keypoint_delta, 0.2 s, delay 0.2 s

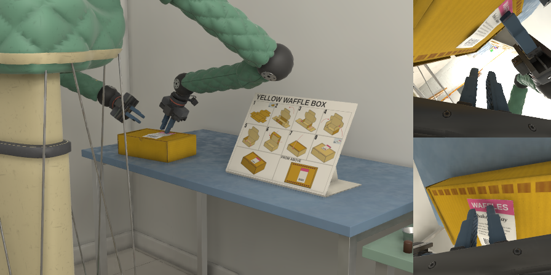R -166 409 2298, -40 87 30, 69 50 -52, 16. L -264 363 2275, 69 34 -64, 60 -76 24, 14. Base. Camera 509, 0 19 98, 100 1 0

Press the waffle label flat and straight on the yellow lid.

R485492476497498503503503497 L468454530500500499500500499 B500500500
